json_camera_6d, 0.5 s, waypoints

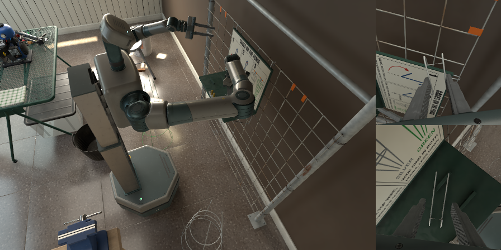R 283 -186 1338, 19 58 79, -63 69 -35, 55. L 156 -594 1367, 98 19 -2, 16 -85 -50, 32. Base. Camera 1959, 1 -61 -80
{"right": {"position": [0.283, -0.186, 1.338], "rotation": [0.749, 0.438, -0.498, -0.635, 0.690, -0.348], "gripper": 0.055}, "left": {"position": [0.156, -0.594, 1.367], "rotation": [0.106, -0.484, 0.868, 0.155, -0.855, -0.496], "gripper": 0.032}, "base": [0.000, 0.000, 0.000]}

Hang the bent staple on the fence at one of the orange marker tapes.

{"right": {"position": [0.283, -0.186, 1.338], "rotation": [0.748, 0.437, -0.499, -0.635, 0.691, -0.346], "gripper": 0.055}, "left": {"position": [0.158, -0.643, 1.379], "rotation": [0.059, -0.930, 0.364, 0.228, -0.342, -0.912], "gripper": 0.000}, "base": [0.000, 0.000, 0.000]}
